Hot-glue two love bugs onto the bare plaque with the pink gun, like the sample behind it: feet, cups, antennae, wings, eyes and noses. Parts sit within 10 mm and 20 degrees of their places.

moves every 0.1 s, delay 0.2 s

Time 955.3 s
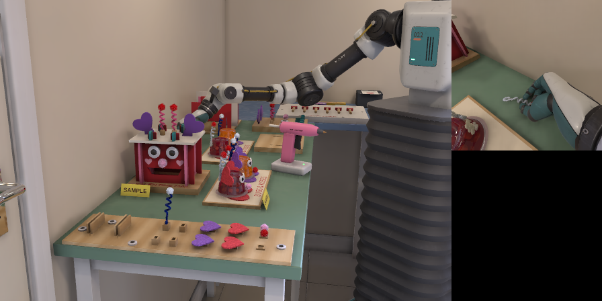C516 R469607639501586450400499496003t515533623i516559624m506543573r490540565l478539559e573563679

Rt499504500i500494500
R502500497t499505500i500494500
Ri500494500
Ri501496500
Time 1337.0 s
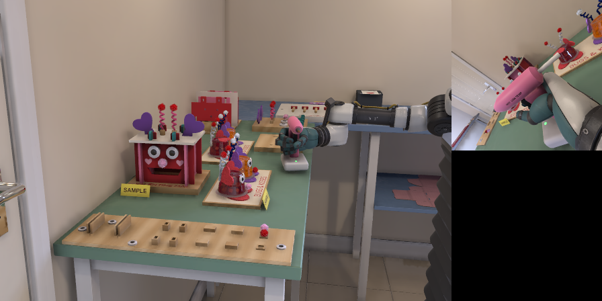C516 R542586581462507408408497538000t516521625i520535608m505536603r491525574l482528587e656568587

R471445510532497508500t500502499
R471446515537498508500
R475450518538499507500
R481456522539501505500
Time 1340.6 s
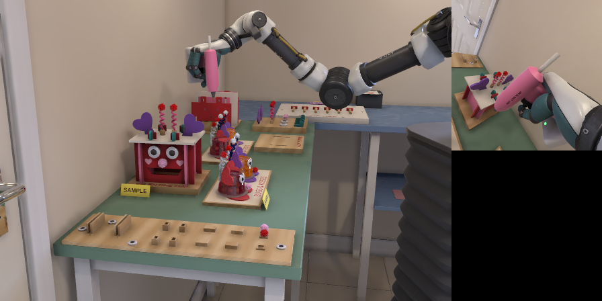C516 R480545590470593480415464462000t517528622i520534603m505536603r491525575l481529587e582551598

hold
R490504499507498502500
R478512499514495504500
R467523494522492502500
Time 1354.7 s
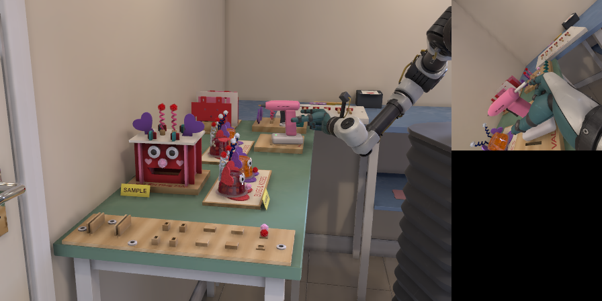C516 R562582652409505540540494592073t515487623i515606624m506544575r490540567l479539562e656543630

R491506446451519514500t500510500i500489500
R474507441444517517500t500510499i500491499
R452509443444512521500t500511499i500491499
R436511448448508524500t500511500i500489500
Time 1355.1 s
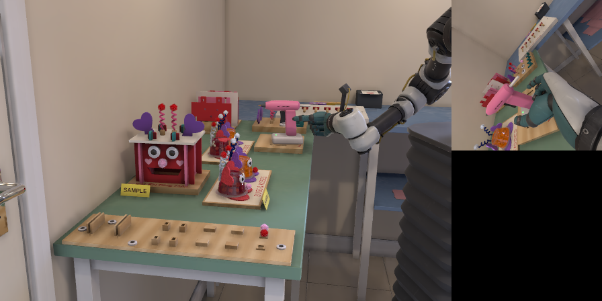C516 R562584641415513551552530580048t515505625i515592626m506544574r490540566l478539560e658555623

R423513453452506526500t500511500i500487500
R414515455454505527500t500509500i500488500
R412514461459504527500t500508500i500489500
R417513469465504524500t501504499i501493499r500500499l501500499
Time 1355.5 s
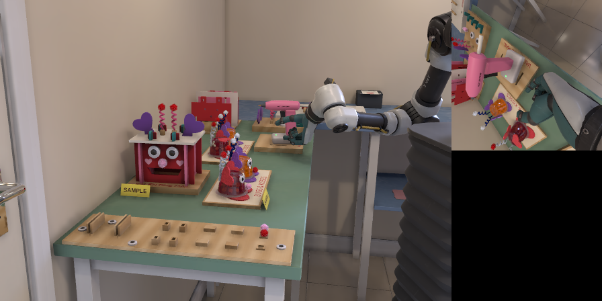C516 R541589621416524549542585531028t515518624i515577625m506544574r490540566l478539560e642577605

R434508485477502517500t500498500i500499500r501500500
R452504501489501508500t500504499i500494499r501500500
R472501511t501519495i502481494m500500498r500500498l500501498
R484500511500500500500t500503500i499499500m500500501r499500500l500500501
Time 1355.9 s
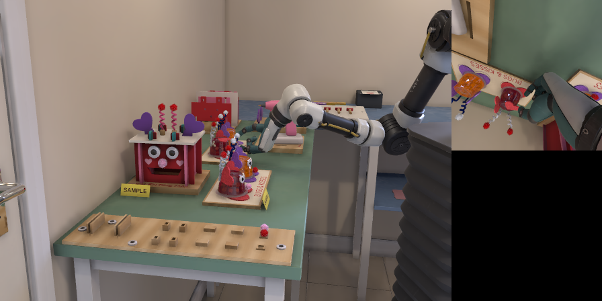C516 R510593608412519543513598485016t515524624i516568625m506544574r490540566l479539559e621583590

R494499506t501509498i501493498m500500499r499500499l500500499
Rt499491503i498511503m500500501r500500501l500500501
Ri499507502r500500501
hold
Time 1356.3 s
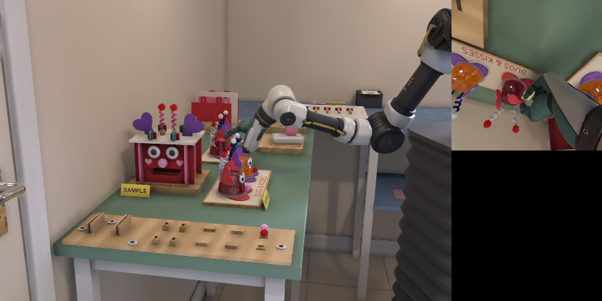C516 R501594611411518542511598482001t516534622i516558623m506544573r490540565l479539559e614581589

hold
R501499500
hold
R501499500
R501499500
hold
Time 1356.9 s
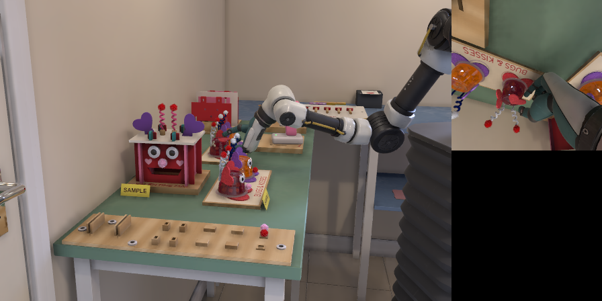C516 R501594611411518542511598482013t514526625i515566625m506544574r490540566l478539560e614581590

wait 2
R499498499t500507500i500495500
hold
R499498500t500506500i500495500
Rt501506500i501494500
Ri501495500
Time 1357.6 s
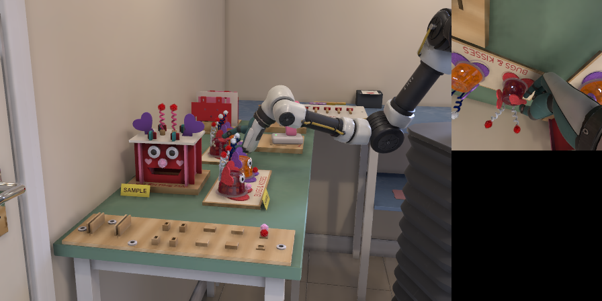C516 R501594611411518542512598482005t515533625i515561626m506544574r490540566l478539560e614581590

Rt500505500i501494500
Rt500505500i501494500
R501497498t500506500i501494500
R502495498t500503499i500497499
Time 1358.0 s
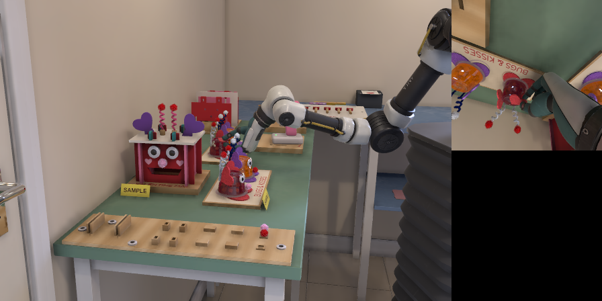C516 R501594612411518542511598482000t515538625i516556626m506544574r490540566l478539560e614581590

R503492497497501501500t501507497i501493497m500500498r500500498l501500499
R505488494485507507500t501512495i501490496m500500497r500500497l501500497
R507486490471514514500t501514494i501492496m500500497r500500497
R507484487460520519500i501494497m500500497r500500497l501500497
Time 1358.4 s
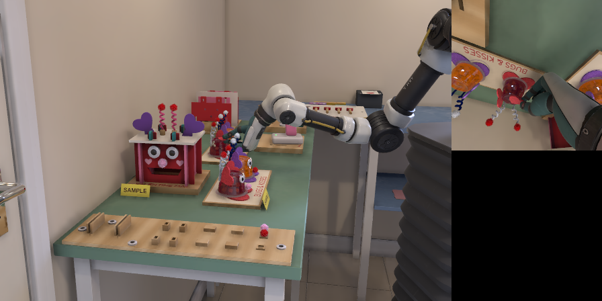C516 R501592611412518544508597476000t515538625i517550625m506544572r490540564l479539558e615581591

R506484486453523522500t501513496i501495497m500500497r500500497
R503485487450524523500i501495497m500500497r500500497l500500498
R499488488449523524500
R493494492451521524500t502513495i501495497m500500497r500501497l500500498
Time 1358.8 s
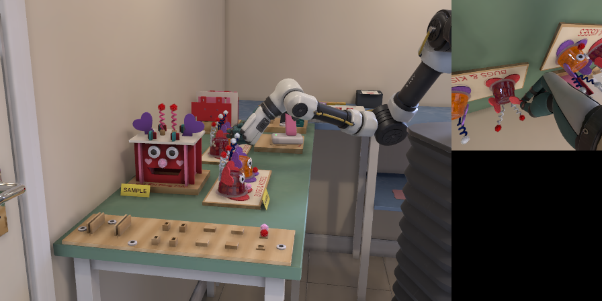C516 R504587607421525556472566430000t515538625i517550625m506544569r490540561l479539555e622577602

R487500495454519525500
R483506503463517522500i501495497m500500497r500501498l500501498
R482510508472514518500
R485509513483509511500i501495497m500501498r500501498l500501498
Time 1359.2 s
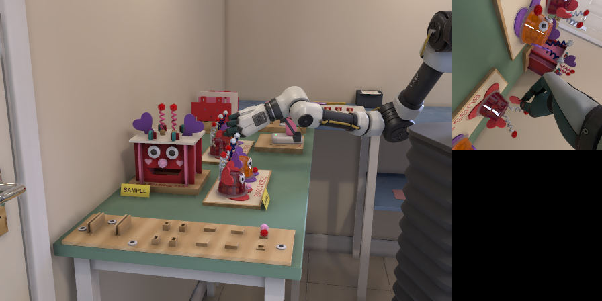C516 R501587605426535557443511419000t515538624i517550625m506544566r490541558l479540553e627577603

R489507513
R495503512
R499500508501500501500i501495497m500501499r499502499l500501500
R502499504
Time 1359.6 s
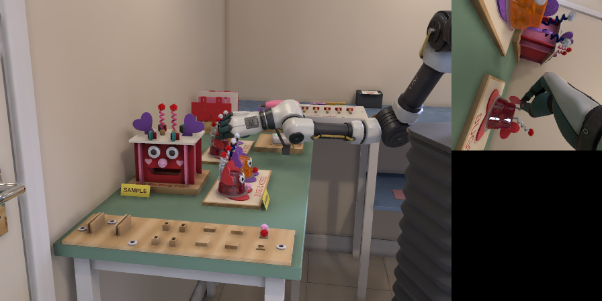C516 R495590610427538557435487426000t515538624i517550625m506545563r490542556l478541551e624579599

hold
R501498500500500500500
hold
hold
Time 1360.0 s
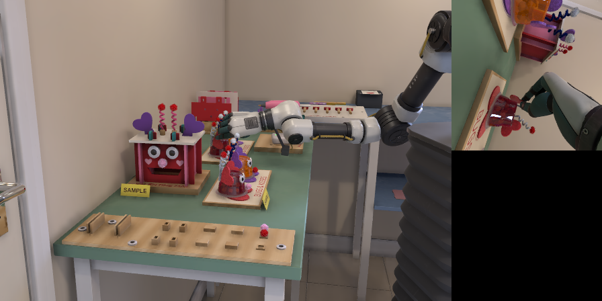C516 R495591611427537557435487425000t515538624i517550625m506546563r490543556l478542551e625579600

Rt500511497i501494497
R500498499501503499500t500509497i501496497
R499498499502507498500t500508498i500498498m500499501r500500501
R499498498502507498500t500506498i500498498m500499502l501500501
Ri500498499m500499503r500499502l501499502
Rt500504499m500499503r500499503l501499502
